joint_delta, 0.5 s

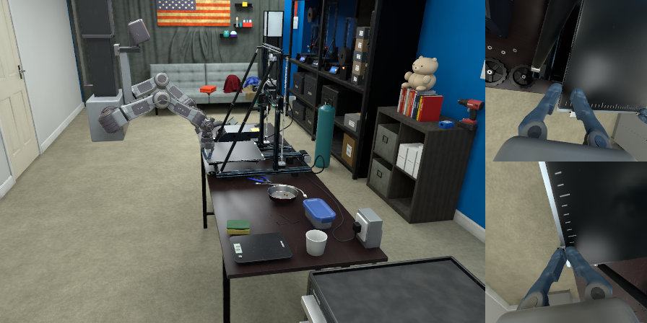R joints 116 -15 -5 66 -17 -48 -70, 502 -123 118, 0 0 -100, 100 6 0, 0. L joints 118 17 25 87 9 -11 -9, 531 152 123, 42 -29 -86, 0 -95 32, 15. Torso joints 492. Base. Camera 353 -1995 858, 17 91 -38, 98 -18 1

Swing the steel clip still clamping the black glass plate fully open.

R501501500501500500501515 L500500500501500500500500 B500500500
